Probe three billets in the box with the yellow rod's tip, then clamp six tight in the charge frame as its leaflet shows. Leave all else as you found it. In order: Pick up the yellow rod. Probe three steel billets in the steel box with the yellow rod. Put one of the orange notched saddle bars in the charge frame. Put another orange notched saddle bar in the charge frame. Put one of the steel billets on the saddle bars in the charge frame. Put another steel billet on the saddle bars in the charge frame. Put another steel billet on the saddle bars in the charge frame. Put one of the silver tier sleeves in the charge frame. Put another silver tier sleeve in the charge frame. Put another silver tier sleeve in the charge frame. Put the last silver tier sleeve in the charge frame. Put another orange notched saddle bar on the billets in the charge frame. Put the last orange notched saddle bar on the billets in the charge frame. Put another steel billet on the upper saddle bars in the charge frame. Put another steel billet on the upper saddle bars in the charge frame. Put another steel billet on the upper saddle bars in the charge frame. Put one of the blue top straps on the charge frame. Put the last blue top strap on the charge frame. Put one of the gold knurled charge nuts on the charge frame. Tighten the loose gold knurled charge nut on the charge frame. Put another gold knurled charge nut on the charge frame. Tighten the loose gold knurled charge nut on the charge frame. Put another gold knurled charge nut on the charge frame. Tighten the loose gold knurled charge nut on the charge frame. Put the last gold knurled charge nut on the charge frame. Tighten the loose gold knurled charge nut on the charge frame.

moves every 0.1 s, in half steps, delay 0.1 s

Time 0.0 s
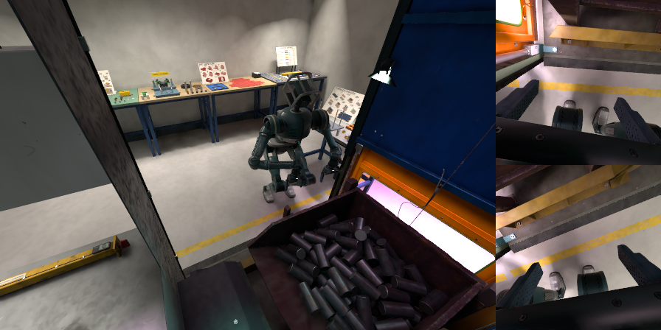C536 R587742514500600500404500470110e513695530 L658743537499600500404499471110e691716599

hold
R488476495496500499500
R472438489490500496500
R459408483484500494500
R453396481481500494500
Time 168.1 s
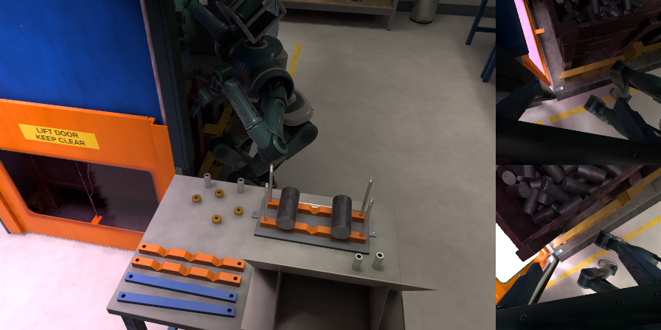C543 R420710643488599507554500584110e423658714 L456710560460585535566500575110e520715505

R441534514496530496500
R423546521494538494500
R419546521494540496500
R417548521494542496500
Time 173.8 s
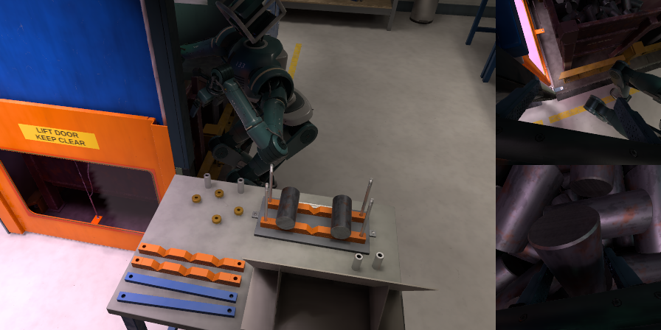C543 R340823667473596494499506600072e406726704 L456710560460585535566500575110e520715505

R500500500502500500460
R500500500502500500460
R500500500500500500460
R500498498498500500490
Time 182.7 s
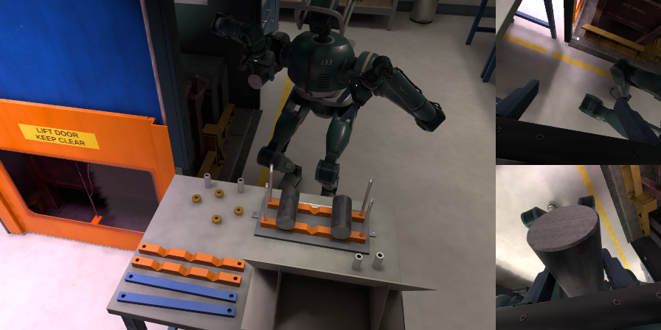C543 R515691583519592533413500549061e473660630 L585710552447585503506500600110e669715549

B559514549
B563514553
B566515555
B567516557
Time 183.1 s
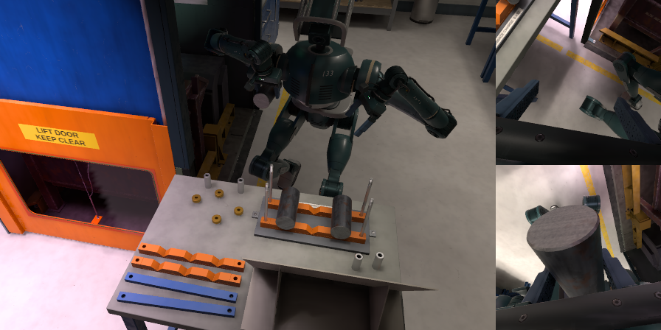C543 R519691545513592536406500534061e471660579 L593710526447585494489500599110e679715535

B567516557
B565515556
B563514553
B558513549
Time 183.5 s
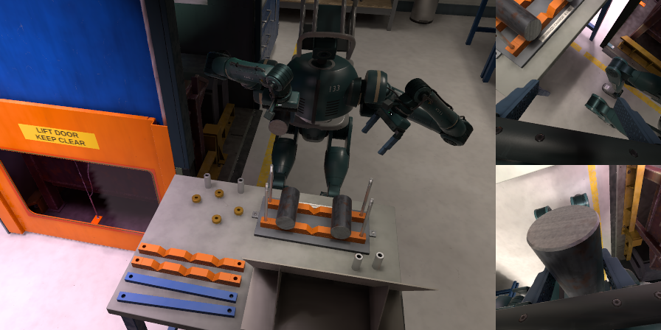C543 R530691508507592538402500518061e477660534 L607710502449585486473500596110e689715525

B552512543
B544510537
B536507530
B527505523
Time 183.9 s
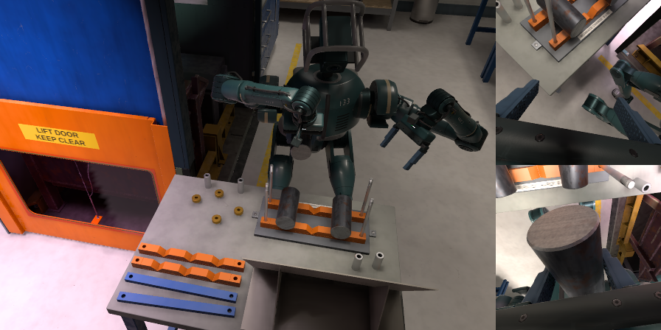C543 R543691482502592538400500506061e485660504 L619710485451585480461500592110e697715519

B517503514
hold
hold
hold
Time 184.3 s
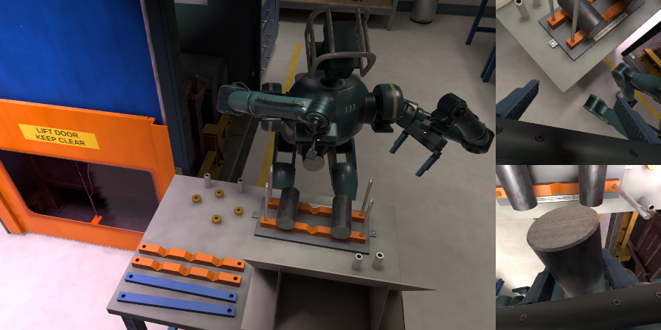C543 R547691474501592538400500503061e488660497 L623710480452585478458500591110e699715518

R502492494500502500500 B501500501
R507506488500504500500
R509522485502506500500
R511534483502508500500
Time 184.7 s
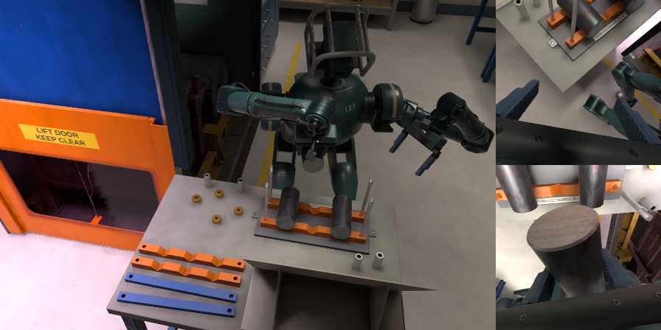C543 R547694473502592538400500504061e487662495 L623710481452585478458500591110e699715518

R513550477502510500500
R518564471502512500500e503528482
R518570467502514500500e507530478
R518568467502514500500e509532479
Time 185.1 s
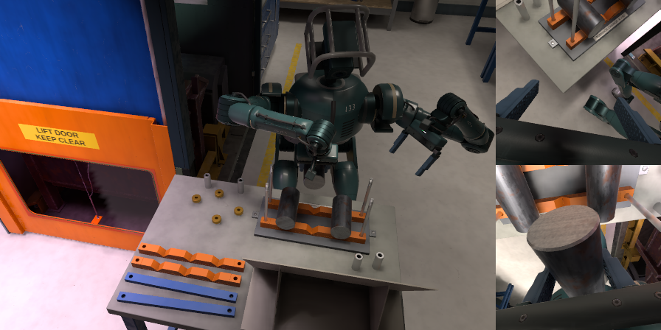C543 R551710468505592539401500513061e488669491 L623710481452585478458500591110e699715518

R514558469502510500500e509530483
R510548473500508500500e511526485
R504536474e511520487
R496528472e509518489
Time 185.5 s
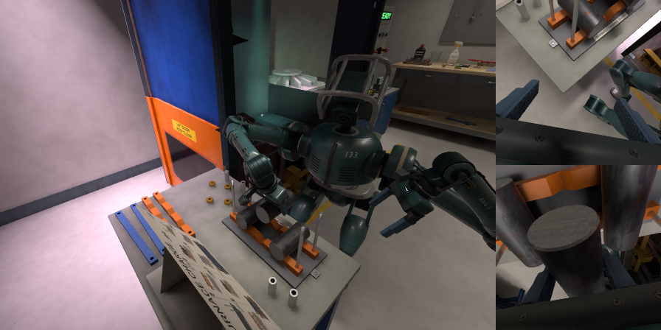C531 R522634394529592526433500575061e486584452 L589618368448585511521500598110e672623352

R482520483e501516487
R487512487e501514490
R493496493e503502493
Re503494498
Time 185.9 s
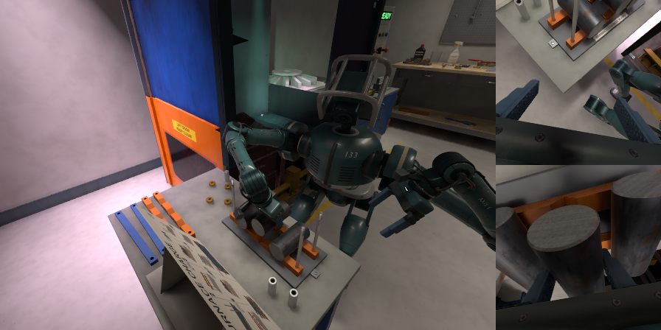C531 R518642391529592526433500575061e485588450 L589618368448585511521500598110e672622352

Re503492501
Re503494501
Re503494501
Re503494501
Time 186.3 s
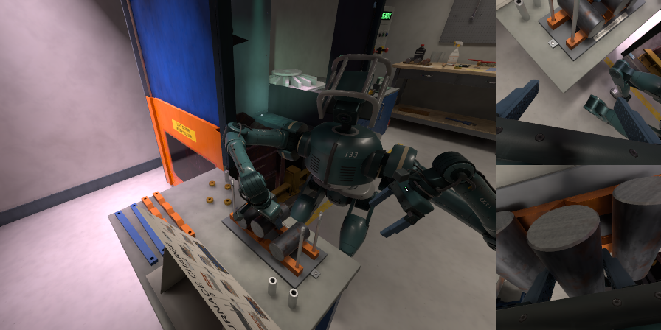C531 R518642391529592526433500575061e485588450 L589618368448585511521500598110e672622352

R501480497e504492499
R501490497e503496498
R499500498502500499500e502502496
R499508498e499510496
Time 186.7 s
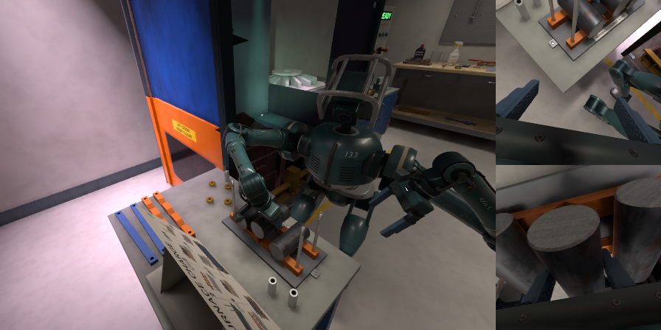C531 R518645391529592527433500575061e485589450 L589618368448585511521500598110e672622352

R498510497e499510496
R501506497e501504497
R503518501498500501510e500502500
R502510503500500500509
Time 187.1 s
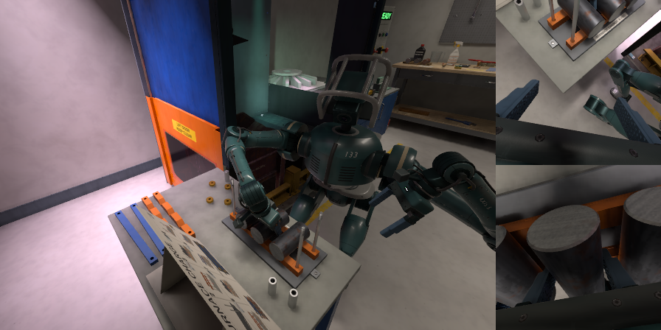C531 R518649390529592526433500575061e485591449 L589618368448585511521500598110e672622352

hold
R498508501502500499500
hold
hold
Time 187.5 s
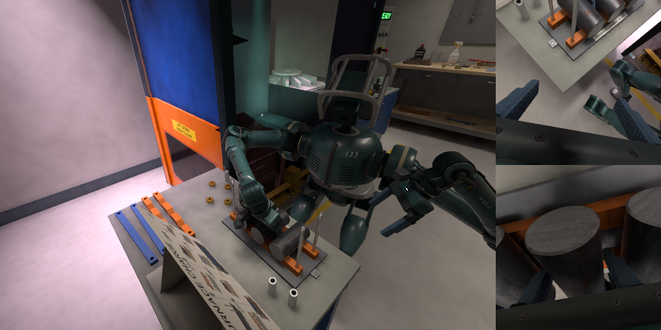C531 R518650391530592526434500575070e485591449 L589618368448585511521500598110e672622352

hold
hold
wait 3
R498500501
hold
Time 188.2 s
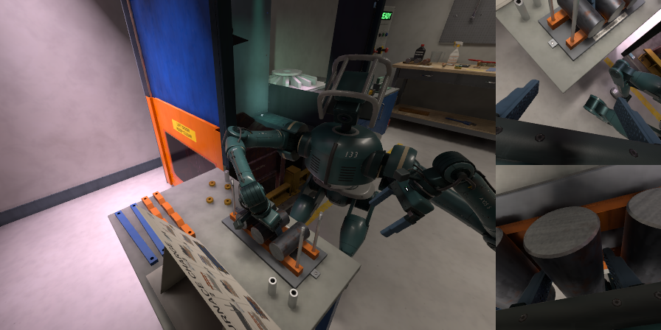C531 R518651391530592526434500575070e485591449 L589618368448585511521500598110e672623352

hold
hold
R491472494
R484446487
R482438483
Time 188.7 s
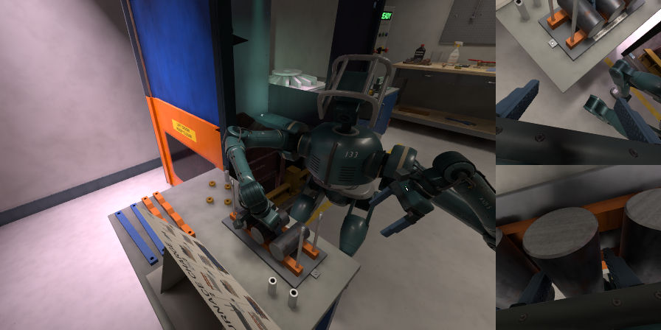C531 R517647390530592526434500575070e486590449 L589618368448585511521500598110e672622352

R487452487
R493472493
Re506488498
hold
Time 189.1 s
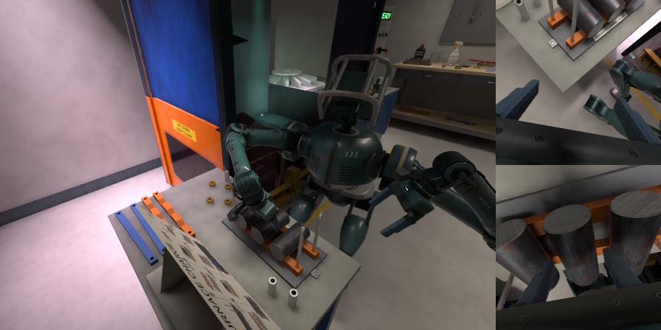C531 R515639388530592526433500575070e487587448 L589618368448585511521500598110e672622352

hold
hold
R500494500e500496500 L500494500e500494500
R500484500e500486500 L500484500e500484500
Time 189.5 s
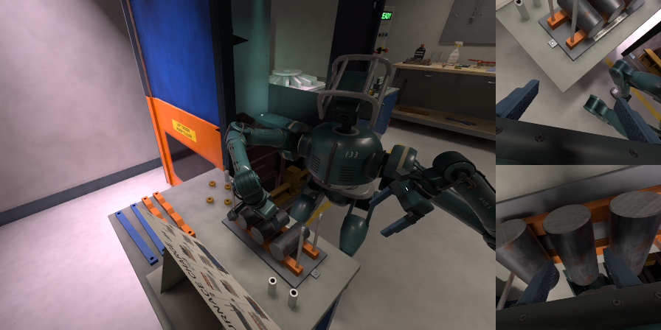C531 R515639388530592526433500575070e488587448 L589618368448585511521500598110e672622352

R498472501e500472500 L500470500e500470500
R500460500e500464500 L500460500e497462499
R500450500e500458500 L500452500e492458495
R500452500e500456500 L500452500e493458497
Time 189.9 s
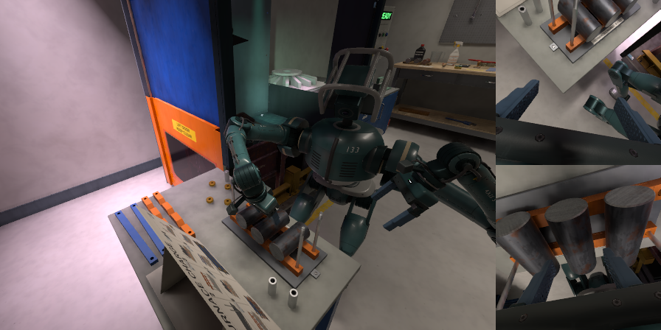C531 R514630388530592526433500575070e488579448 L589609368448585511521500598110e672615352

R500454500e500456500 L500454500e497456499
R500458500e500458500 L500456500e500456500
R500458500e500458500 L500458500e500458500
R500456500e500458500 L500458500e500458500
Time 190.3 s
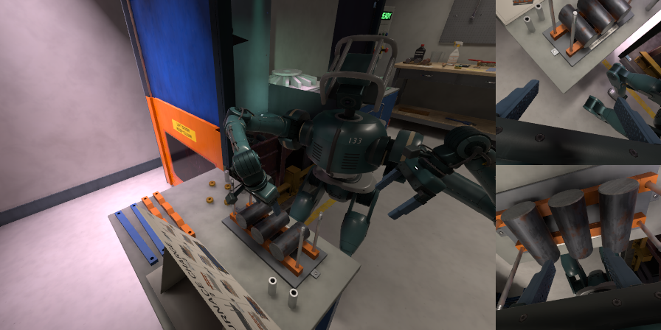C531 R514621388530592526433500575070e488570448 L589599368448585511520500598110e671605352

R500460500e500458500 L500460500e500458500
R499460498e500458500 L500458500e500458500
R500458500e500458500 L500458500e500458500
R500460500e500460500 L500460500e501458502
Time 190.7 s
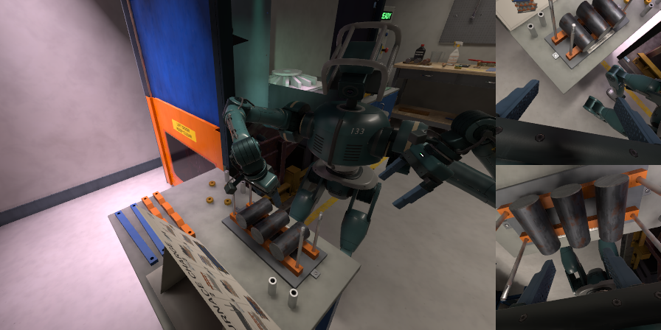C531 R514611388530592526434500575070e488561448 L589591368448585511521500598110e671596352

R500462500e500460500 L500462500e501460502
R500458500e500458500 L500458500e500458500
R500458500e500458500 L500458500e500458500
R500460500e500460500 L500460500e500460500
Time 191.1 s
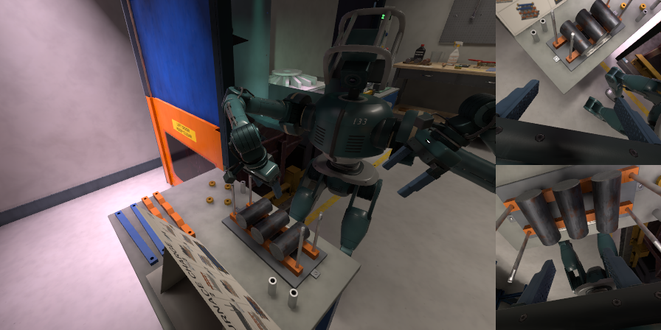C531 R514603388530592526433500575070e488552448 L589582368448585511521500598110e671588352

R500462500e500460500 L500462500e500460500
R500460500e500460500 L500460500e500460500
R500462500e500460500 L500462500e503460501
R500472500e499466498 L500472500e508464505
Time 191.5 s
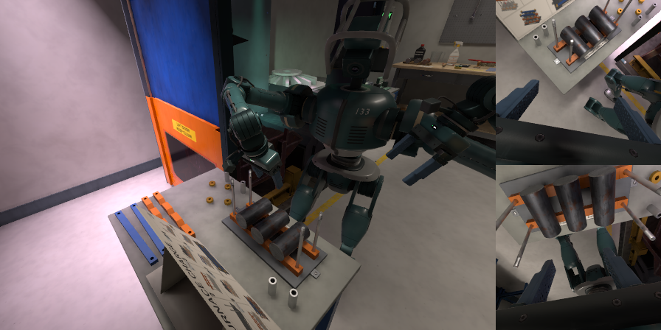C531 R514594388530592526434500575070e488544448 L589573368448585511521500598110e671579352

R500486500e497478499 L500486500e508478505
R500496500
hold
hold
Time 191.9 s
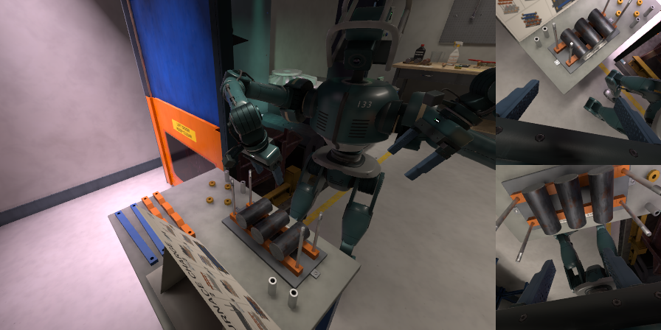C531 R514593388530592526433500575070e487541448 L589572368448585511521500598110e673576352

hold
hold
R500496478484482501468
R502498456468464502500
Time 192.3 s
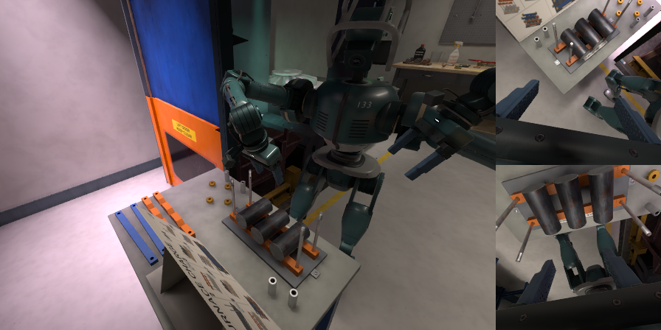C531 R514593386528593524430503571070e488541447 L589572368448585511521500598110e672577352

R505506442461456502500
R504518437457452504500
R503532436454450503500
R506546436454450503500e494528494
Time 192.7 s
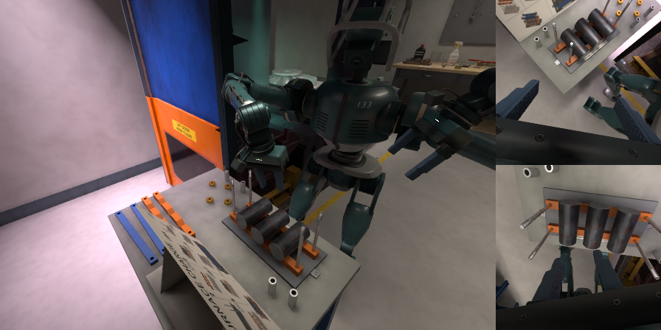C531 R515596373522598503410519539038e488544445 L590572368448585511521500598110e672577352

R506562436454450503500e491538497
R509572437454450503500e490548495
R509580437454450503500e490558495
R507584438454450503500e491570494
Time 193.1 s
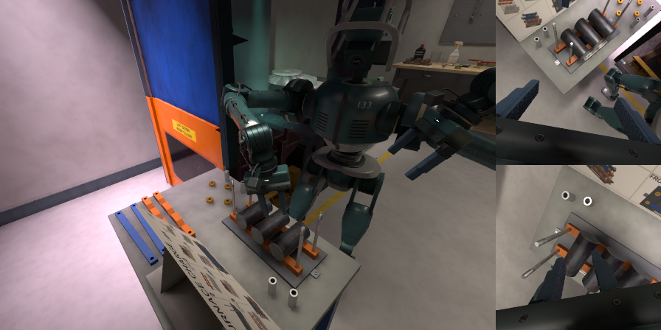C531 R517611360523595480403523496038e487554444 L589572368448585511521500598110e672577352

R509586437453450502500e496574493
R510584439453450502500 Le503500501
R511582440454450503500
R511580443457452504500
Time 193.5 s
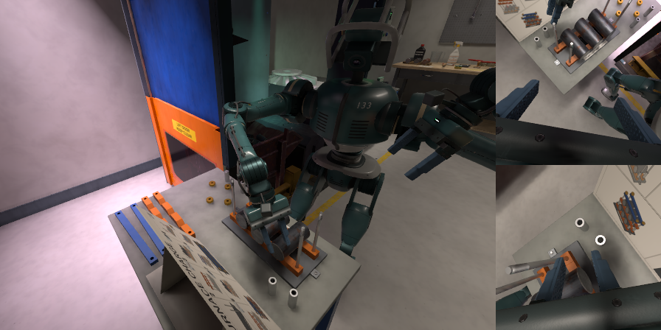C531 R519628346533586460412513454038e487570441 L589572368448585511521500598110e672576352

R508570454463460502500
R506552465472470501500
R504528481484484501500
R502510492493496500500
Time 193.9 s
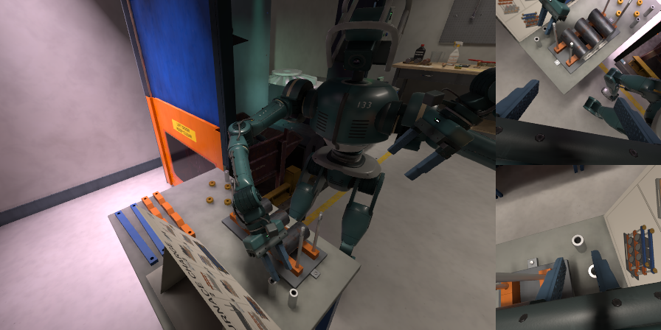C531 R521639338543577453425501434038e492584439 L589572368448585511521500598110e672577352

R499500498
hold
R502504499
R515520483
